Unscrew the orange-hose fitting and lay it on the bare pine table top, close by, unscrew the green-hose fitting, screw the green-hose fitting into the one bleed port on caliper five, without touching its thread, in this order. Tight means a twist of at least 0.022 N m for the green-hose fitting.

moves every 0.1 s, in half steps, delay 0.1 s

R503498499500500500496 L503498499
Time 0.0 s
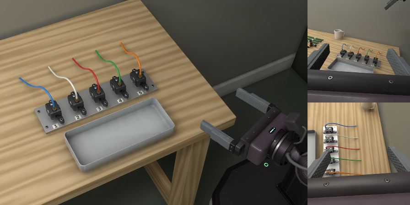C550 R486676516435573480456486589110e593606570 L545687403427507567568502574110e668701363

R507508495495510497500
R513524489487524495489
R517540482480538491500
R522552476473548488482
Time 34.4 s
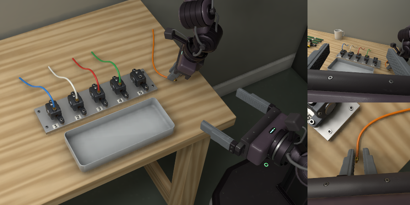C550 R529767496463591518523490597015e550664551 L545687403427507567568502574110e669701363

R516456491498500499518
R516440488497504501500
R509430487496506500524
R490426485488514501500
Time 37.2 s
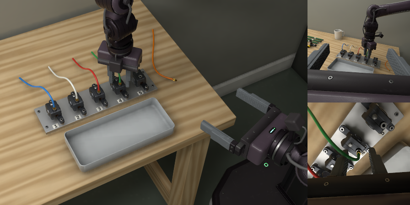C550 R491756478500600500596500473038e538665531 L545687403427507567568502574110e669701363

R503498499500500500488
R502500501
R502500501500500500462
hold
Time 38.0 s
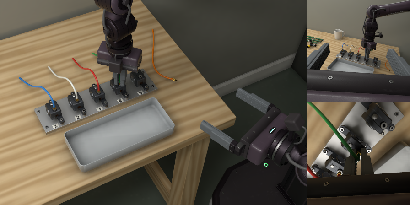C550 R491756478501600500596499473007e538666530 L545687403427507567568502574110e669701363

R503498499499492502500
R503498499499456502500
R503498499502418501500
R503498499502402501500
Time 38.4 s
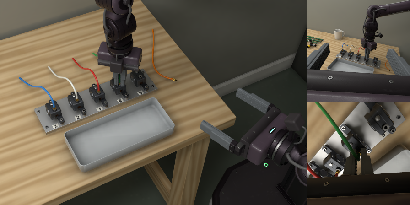C550 R491756478500600499600500497007e538665530 L545687403427507567568502574110e669701363

R503498499500400500500
R503498499497398501500
R503498499499398502500
R503498499500398500500
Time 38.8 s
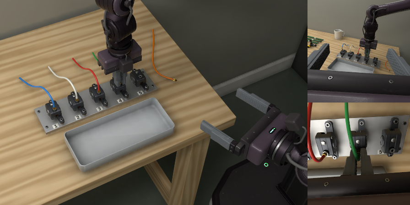C550 R491756478500600499573500568007e537662530 L545687403427507567568502574110e669701363

R503498499500400500500
R503498499500400500500
R503498499500406500517e494482494
R503498499499442502500
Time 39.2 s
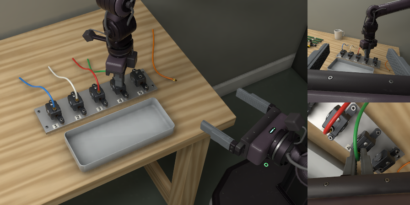C550 R491756478501600500505500600007e535659530 L545687403427507567568502574110e669701363

R503500499499480502500
hold
hold
R502498501
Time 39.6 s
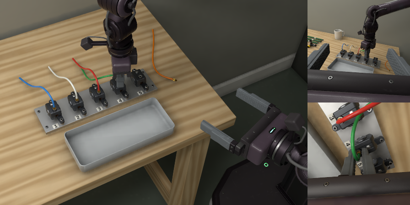C550 R491757478500600500487500599024e535658530 L545687403426507567568502574110e669701363

R502496501500508500500
R502498501500546500500
R504498502500588500500
R504498502500604500500
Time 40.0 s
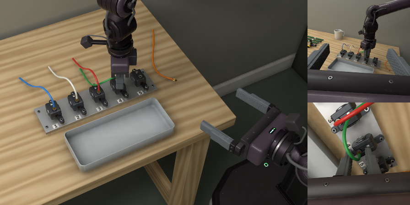C550 R491757478500600500512500599024e536660530 L545687403427507567568502574110e669701363

R502498501500608500500
R503498499500608500500
R503498499500608500500
R503498499500608500500
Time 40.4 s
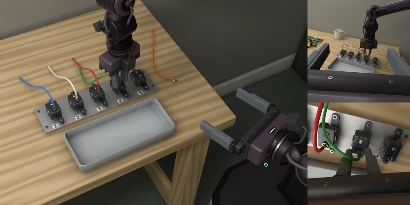C550 R491756478500600500582500558024e537663531 L545687403427507567568502574110e669701363

R504498502501608498500
R504498502500606500500e499508493
R503500499500606500500
R503498499500608500500
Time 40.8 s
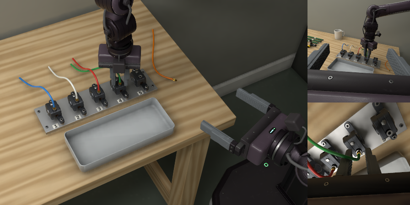C550 R491756478500600500598500479024e538666531 L545687403427507567568502574110e669701363

R504498500500600500500
R503498499500560500500e498500495
R503498499500520500500
hold
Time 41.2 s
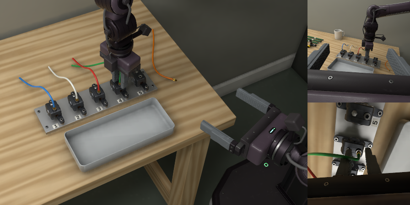C550 R491756478500600500570500428024e538667530 L545687403427507567568502574110e669701363

R503498499500500500476
hold
hold
hold
hold
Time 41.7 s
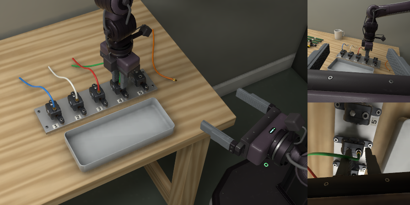C550 R491756478500600500569500428017e538667530 L545687403427507567568502574110e669701363

hold
R502498501500492500500
R502498501500454500500
R503498499499414502500
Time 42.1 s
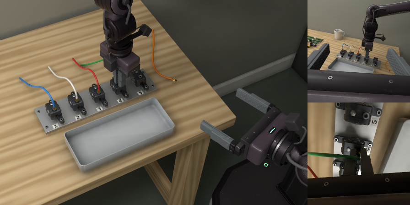C550 R491756478501600500575500433007e538666530 L545687403427507567568502574110e669701363

R503498499499396502500
R502498501500392500500
R502498501500392500500
R502498501500394500500
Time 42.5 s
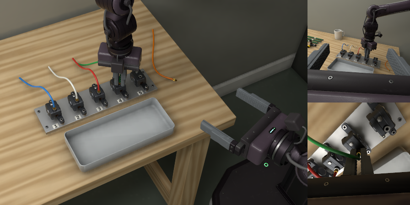C550 R491756478501600500600500507007e537664530 L545687403427507567568502574110e669701363

R502498501500394500500
R502498501499392502500e492482494
R502498501499392502500
R502498501499392502500
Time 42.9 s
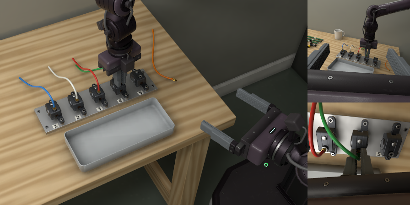C550 R491756478501600500562500578007e536660530 L545687403427507567568502574110e669701363

R502498501499392502500
R502498501500400500517
R502498501500440500500
R503498499499480502500
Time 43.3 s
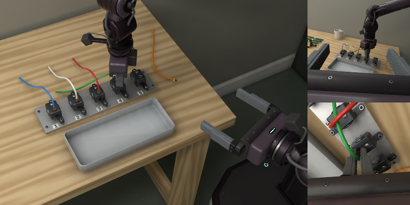C550 R491756478501600500491500600007e535658530 L545687403427507567568502574110e669701363

hold
hold
hold
R502498501500508500500
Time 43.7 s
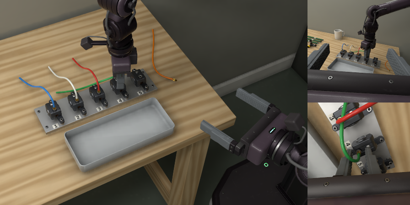C550 R491756478500600499488501599024e535658530 L545687403427507567568502574110e669701363

R502498501500546500500
R503500499500588500500
R503500499501604498500
R504498500501606498500e499510493
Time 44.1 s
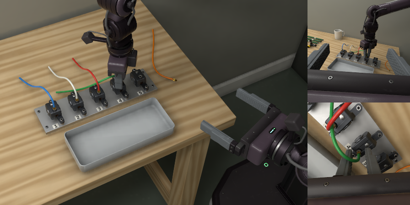C550 R491756478500600499533501594024e536660530 L545687403427507567568502574110e669701363

R502498501500608500500
R502498501500608500500
R504498502500608500500
R504498500500608500500
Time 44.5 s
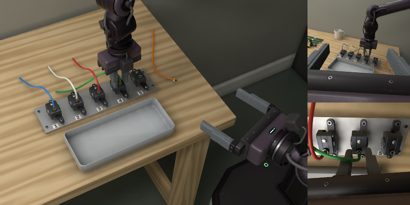C550 R491756478500600499592500540024e537663531 L545687403426507567568502574110e669701363

R503498499501606498500
R503498499501606498500
R502498501500608500500
R504498502500600500500
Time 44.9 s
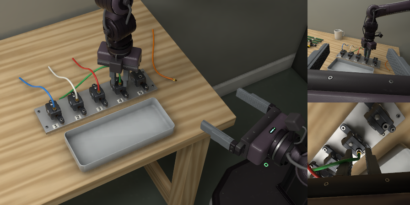C550 R491756478500600499591499459024e538666531 L545687403427507567568502574110e669701363

R504498500500560500500
R503498499500520500500
hold
hold
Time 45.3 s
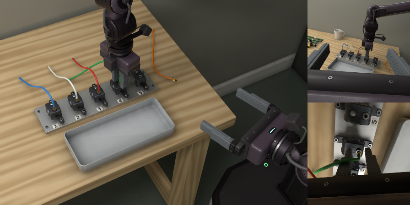C550 R491756478500600499569499428024e539667531 L545687403427507567568502574110e669701363

R503498499500500500476
hold
hold
hold
hold
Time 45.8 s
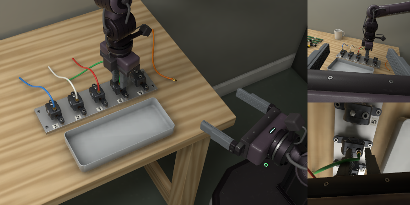C550 R491756478501600499569499428008e539667531 L545687403427507567568502574110e669701363

hold
hold
hold
R502498501502474501500e495492493
R503498499502430501500
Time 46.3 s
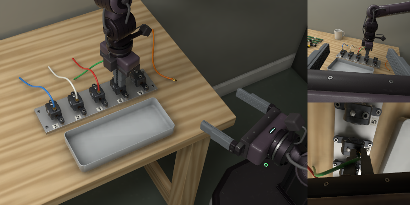C550 R491756478501600500575499434007e538667530 L545687403427507567568502574110e669701363

R503498499499402502500
R502498501499394502500
R502498501500394500500
R502498501500394500500
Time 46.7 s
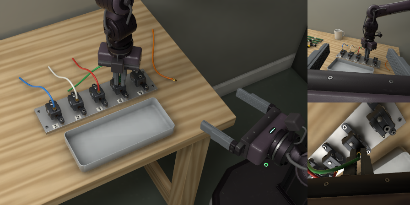C550 R491756478501600500600499507007e537664530 L545687403427507567568502574110e669701363

R502498501499392502500
R502498501499392502500e490482493
R502498501500392500500
R502498501500392500500
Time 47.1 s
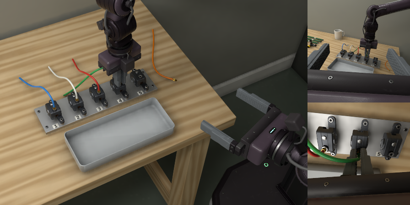C550 R491756478501600500562500578007e536660530 L545687403426507567568502574110e669701363

R502498501499394502500
R502498501499394502500
R502498501499418502517
R502498501499460502500
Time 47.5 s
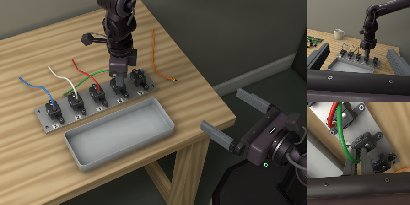C550 R491756478501600500492501600007e535658530 L545687403427507567568502574110e669701363

hold
hold
hold
hold
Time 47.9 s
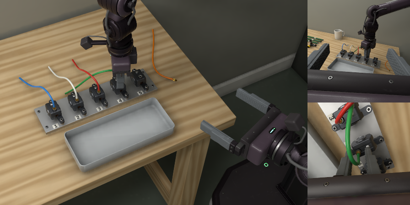C550 R491756478500600499488501599024e535658530 L545687403427507567568502574110e669701363

R503498499500526500500
R503498499500570500500
R503500499501598498500
R503500499501606498500
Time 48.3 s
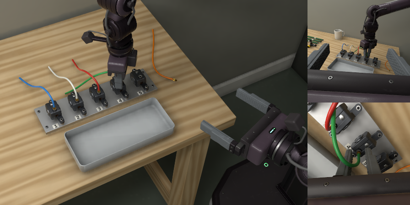C550 R491756478500600499533500594024e536660530 L545687403427507567568502574110e669701363

R504498500500606500500e500508496
R504498502502608501500
R502498501500608500500
R503498499500606500500
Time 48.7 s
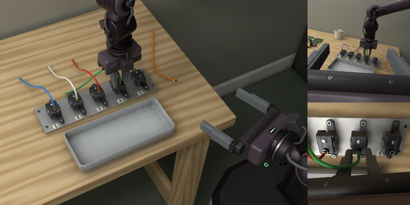C550 R491756478500600499592500540024e537662531 L545687403427507567568502574110e669701363

R502498501500608500500
R503498499500608500500
R504498500501606498500
R503498499500606500500
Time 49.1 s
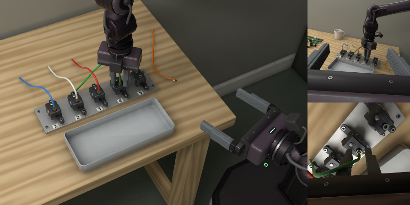C550 R491756478500600500591500459024e538666531 L545687403427507567568502574110e669701363

R503498499500582500500
R503498499500540500500
hold
hold
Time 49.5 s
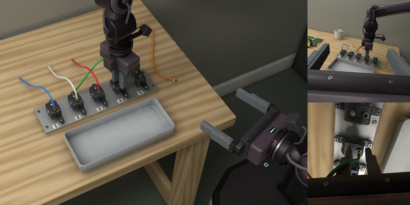C550 R491756478500600500569500428024e539667530 L545687403427507567568502574110e669701363

R504498500500498500476
hold
hold
R502498501
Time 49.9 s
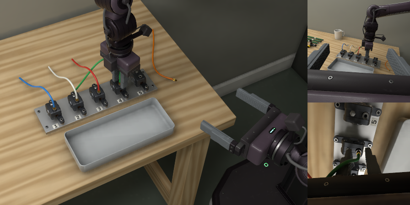C550 R491756478500600500570500428023e539667531 L545687403427507567568502574110e669701363

hold
hold
hold
hold
R503498499500476500500
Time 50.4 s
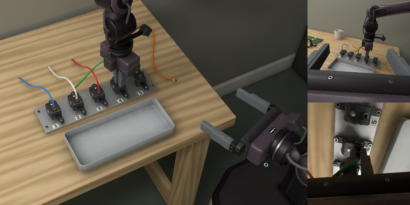C550 R491756478500600500570500428006e539667530 L545687403427507567568502574110e669701363

R503498499500432500500
R503498499500402500500e491482495
R503498499500394500500
R503498499500392500500
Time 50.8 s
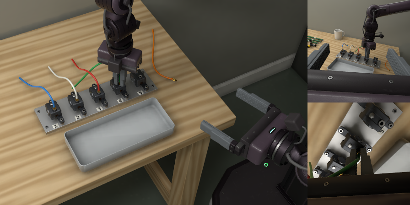C550 R491756478500600500599500486006e537664530 L545687403427507567568502574110e669701363

R503498499499392502500
R503498499499392502500
R503498499500392500500
R503498499500392500500
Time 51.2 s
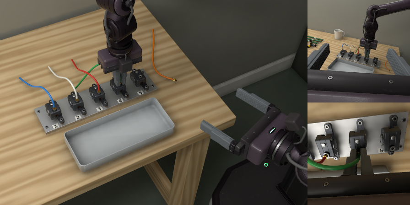C550 R491756478500600500577500564006e537662530 L545687403426507567568502574110e669701363

R503498499500394500500
R503498499500394500500
R503498499500392500500e493482492
R503498499500416500517
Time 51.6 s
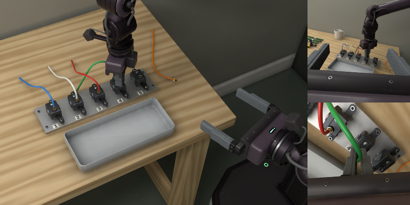C550 R491756478500600500505500600006e535658530 L545687403427507567568502574110e669701363

R503498499500462500500
hold
R503498499500500500500
hold
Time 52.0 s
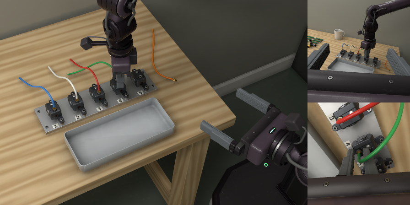C550 R491756478500600500488500599023e535658529 L545687403427507567568502574110e669701363

hold
R502498501500526500500
R502498501500570500500
R504498502500598500500
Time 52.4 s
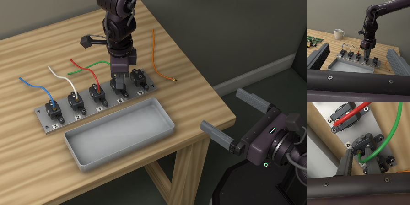C550 R491756478501600500513500599023e535659530 L545687403427507567568502574110e669701363

R504498502500606500500
R503498499500606500500
R503498499500606500500
R504500500500608500500e500510496
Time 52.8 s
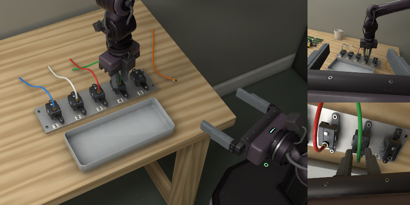C550 R491756478500600499581500558023e537662530 L545687403427507567568502574110e669701363

R502500501502608501500
R500496500500608500500
R504498500500608500500
R504498502500606500500
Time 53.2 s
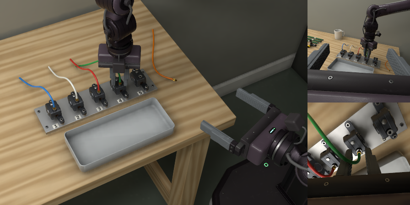C550 R491756478500600500598500478023e538665531 L545687403427507567568502574110e669701363

R503498499500606500500
R503498499501582498500
R503500499500538500500
R503498499500510500500
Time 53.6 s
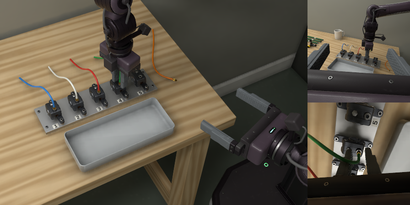C550 R491756478500600500570500428023e539667530 L545687403427507567568502574110e669701363

hold
hold
hold
R502498501499500502476
hold
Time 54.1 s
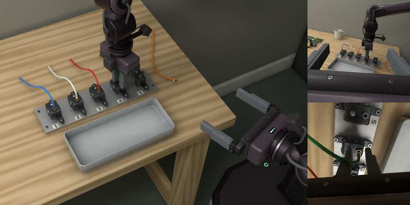C550 R491756478500600500569500428023e539667531 L545687403427507567568502574110e669701363

R504498500500500500500
hold
hold
hold
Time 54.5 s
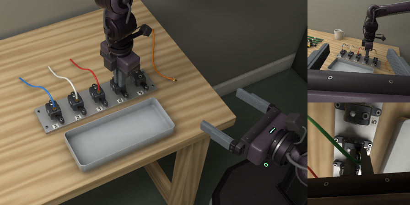C550 R491756478500600500569500428007e539667531 L545687403427507567568502574110e669701363

R503498499500492500500
R503498499500454500500
R503498499500412500500
R503498499500396500500
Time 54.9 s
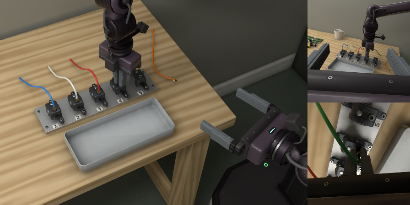C550 R491756478500600500590499456007e538666531 L545687403427507567568502574110e669701363

R503498499500394500500e492482494
R503498499499392502500
R503498499499392502500
R503498499500392500500
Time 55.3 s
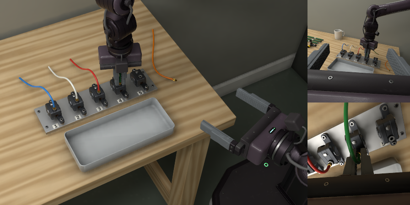C550 R491756478500600500593500537007e537663531 L545687403427507567568502574110e669701363

R503498499500392500500
R503498499499394502500
R503498499499394502500
R503498499500392500500e491482491
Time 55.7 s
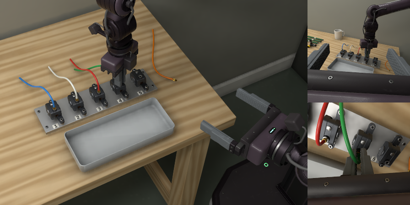C550 R491756478500600500536500593007e536660530 L545687403427507567568502574110e669701363

R503498499500400500517
R503498499500438500500
hold
hold
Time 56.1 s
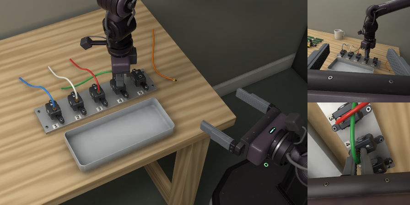C550 R491756478501600500488500599012e535657530 L545687403427507567568502574110e669701363

hold
hold
R502498501499508502500
R502498501500546500500
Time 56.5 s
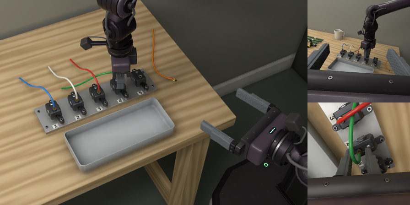C550 R491756478500600499490501600024e535658530 L545687403427507567568502574110e669701363

R504498502500586500500
R504498500500604500500
R504498502500608500500
R503500499500608500500
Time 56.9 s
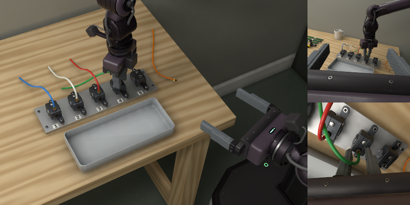C550 R491756478500600499560501580024e536661531 L545687403427507567568502574110e669701363

R502500501501608498500
R503498499501606498500
R503498499500606500500e501508494
R502498501500608500500
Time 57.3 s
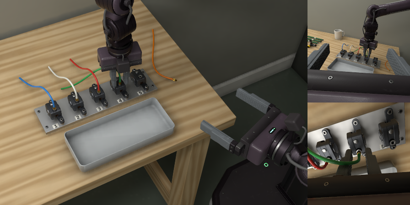C550 R491756478500600499600500510024e537664531 L545687403427507567568502574110e669701363

R502498501500608500500
R504498500500608500500
R503498499500600500500
R503498499501560498500
